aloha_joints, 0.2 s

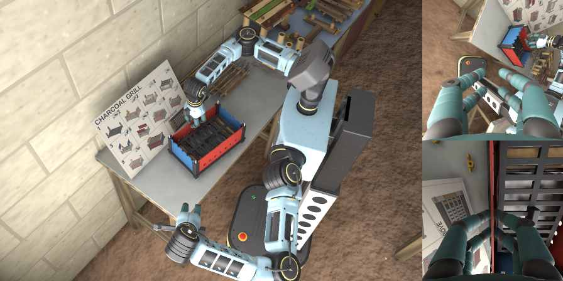R joints 90 25 -95 96 -92 84 101, 462 -49 900, 2 0 -100, -87 49 -2, 0, tips 18 -6 129, 19 6 130, -19 6 130, -19 -6 130. L joints 123 109 -92 102 -51 112 -67, 302 433 1100, 13 -63 -77, 14 -75 64, 20, tips 19 18 131, 19 -18 131, -19 -18 131, -19 18 131. Torso joints 661. Base. Camera 142 840 2157, 15 -54 -83, -95 -31 3
[2.152, 1.906, -1.598, 1.782, -0.897, 1.952, -1.171, 0.18, 0.019, 0.018, 0.131, 0.019, -0.018, 0.131, -0.019, -0.018, 0.131, -0.019, 0.018, 0.131, 1.579, 0.441, -1.665, 1.684, -1.600, 1.474, 1.757, 0.00, 0.018, -0.006, 0.129, 0.019, 0.006, 0.130, -0.019, 0.006, 0.130, -0.019, -0.006, 0.130, 0.661, 0.000, 0.000, 0.000]

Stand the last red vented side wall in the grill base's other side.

[2.152, 1.905, -1.599, 1.781, -0.897, 1.952, -1.171, 0.18, 0.019, 0.018, 0.131, 0.019, -0.018, 0.131, -0.019, -0.018, 0.131, -0.019, 0.018, 0.131, 1.578, 0.441, -1.666, 1.685, -1.601, 1.473, 1.757, 0.00, 0.019, -0.007, 0.129, 0.019, 0.007, 0.130, -0.019, 0.008, 0.130, -0.019, -0.007, 0.130, 0.661, 0.000, 0.000, 0.000]
